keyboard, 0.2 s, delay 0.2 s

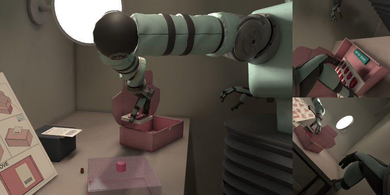R 355 233 1208, -61 79 11, -78 -62 12, 43, tips 12 11 104, 18 67 105, 4 67 105. L -18 237 960, -20 97 13, -47 2 -88, 81, tips 13 13 102, 18 -89 104, 3 -86 105. Base. Camera 1120, 0 17 98, 100 -3 0

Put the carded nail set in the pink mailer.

R> w1 L> d11 f23 w18 e2 x8
